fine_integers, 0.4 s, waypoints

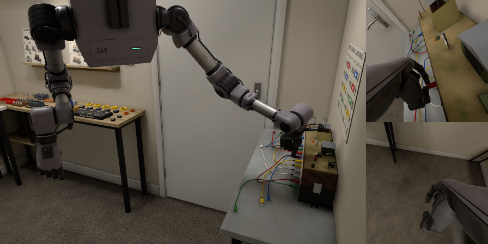R 89 -279 137, -48 -4 -87, 87 1 -48, 10, tips 15 29 108, 22 64 110, 5 43 74, -11 40 66, -27 38 59. L 324 634 99, 16 -14 -98, 81 -54 21, 0, tips 12 -38 108, 21 -54 111, 5 -45 63, -12 -42 57, -28 -40 52. Base. Camera 1051 -176 646, -86 36 -35, 40 92 -3
8910,-27860,13689,-19292,-19700,5369,1010,1536,2889,10840,2247,6448,10962,500,4349,7426,-1127,3980,6624,-2708,3774,5910,32442,63420,9851,25956,13822,1103,0,1169,-3787,10831,2144,-5380,11052,500,-4501,6300,-1170,-4228,5670,-2772,-4012,5163,0,0,0

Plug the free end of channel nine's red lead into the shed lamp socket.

8920,-27857,13692,-19290,-19700,5369,1059,1502,2879,10846,2236,6472,10963,500,4342,7385,-1129,3980,6633,-2667,3782,5917,33028,63897,9978,25973,13840,1146,42,1450,-4486,10534,2142,-4861,10746,500,-4504,6388,-1181,-4224,5678,-2745,-3986,5116,-7,-6,2
